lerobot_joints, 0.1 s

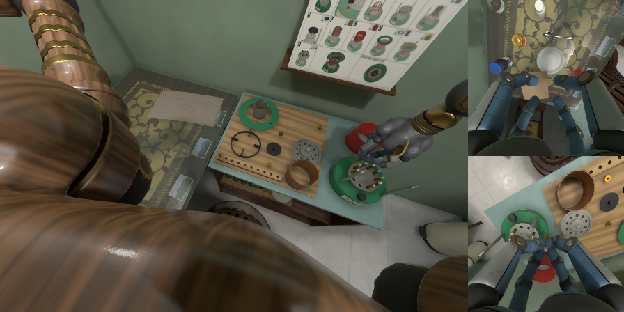R joints 76 87 -86 132 90 -95 35, 496 -341 1043, 0 1 -100, 93 36 1, 7, tips 0 -13 178, 13 0 179, 0 13 179, -13 -1 179. L joints 45 99 72 115 -106 -103 -11, -7 733 1211, 0 0 -100, 88 -47 0, 50, tips 0 35 179, 35 0 178, 0 -35 178, -34 0 178. Torso joints 335. Base. Camera 91 24 1557, 39 16 -91, 37 -93 0
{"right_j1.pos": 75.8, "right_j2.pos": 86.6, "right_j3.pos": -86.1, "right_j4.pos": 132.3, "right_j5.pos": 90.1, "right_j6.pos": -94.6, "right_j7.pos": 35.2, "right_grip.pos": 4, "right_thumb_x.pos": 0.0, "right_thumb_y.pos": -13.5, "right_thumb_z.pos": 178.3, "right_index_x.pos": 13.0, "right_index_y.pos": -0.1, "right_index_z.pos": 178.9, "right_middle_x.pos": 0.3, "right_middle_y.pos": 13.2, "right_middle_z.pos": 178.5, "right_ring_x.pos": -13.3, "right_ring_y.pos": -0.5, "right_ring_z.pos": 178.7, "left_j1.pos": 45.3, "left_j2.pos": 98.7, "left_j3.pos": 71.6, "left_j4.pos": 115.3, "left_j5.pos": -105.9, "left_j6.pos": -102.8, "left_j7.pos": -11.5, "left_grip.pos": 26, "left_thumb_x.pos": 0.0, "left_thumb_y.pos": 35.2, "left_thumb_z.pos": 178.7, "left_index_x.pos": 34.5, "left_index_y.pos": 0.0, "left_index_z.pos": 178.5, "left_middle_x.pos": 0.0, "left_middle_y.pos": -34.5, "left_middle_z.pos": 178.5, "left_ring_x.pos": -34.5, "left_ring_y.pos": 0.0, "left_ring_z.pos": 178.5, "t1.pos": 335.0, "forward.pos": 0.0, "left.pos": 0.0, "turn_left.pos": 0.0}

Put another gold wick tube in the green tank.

{"right_j1.pos": 80.7, "right_j2.pos": 86.6, "right_j3.pos": -87.1, "right_j4.pos": 130.1, "right_j5.pos": 88.9, "right_j6.pos": -94.1, "right_j7.pos": 23.2, "right_grip.pos": 0, "right_thumb_x.pos": 0.0, "right_thumb_y.pos": -6.8, "right_thumb_z.pos": 174.6, "right_index_x.pos": 1.3, "right_index_y.pos": 0.2, "right_index_z.pos": 172.4, "right_middle_x.pos": 0.3, "right_middle_y.pos": 2.2, "right_middle_z.pos": 172.2, "right_ring_x.pos": -1.4, "right_ring_y.pos": -0.4, "right_ring_z.pos": 171.8, "left_j1.pos": 45.3, "left_j2.pos": 98.7, "left_j3.pos": 71.5, "left_j4.pos": 115.2, "left_j5.pos": -106.0, "left_j6.pos": -102.8, "left_j7.pos": -11.5, "left_grip.pos": 26, "left_thumb_x.pos": 0.0, "left_thumb_y.pos": 35.2, "left_thumb_z.pos": 178.7, "left_index_x.pos": 34.9, "left_index_y.pos": 0.0, "left_index_z.pos": 178.6, "left_middle_x.pos": 0.0, "left_middle_y.pos": -34.9, "left_middle_z.pos": 178.6, "left_ring_x.pos": -34.9, "left_ring_y.pos": 0.0, "left_ring_z.pos": 178.6, "t1.pos": 333.7, "forward.pos": 0.0, "left.pos": 0.0, "turn_left.pos": 0.0}
